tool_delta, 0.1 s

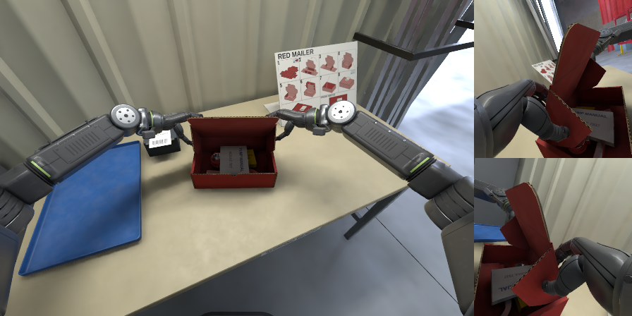R 103 397 474, -58 81 -1, -61 -43 67, 36, tips 9 15 104, 18 66 106, 4 62 105, -10 58 102, -24 59 92. L -120 398 468, 58 81 1, -58 43 -69, 55, tips 13 -6 104, 18 -73 105, 3 -73 105, -11 -73 102, -23 -75 92. Base. Head 0 47. Camera 1337, 0 73 68, 100 0 0

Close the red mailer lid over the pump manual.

R500485517500499499504t502497500i500502500m500504500r500504500l500504500 L498515514500499501497t501497500i500500500m500500500r500500500l500500500 B500500500 E499500
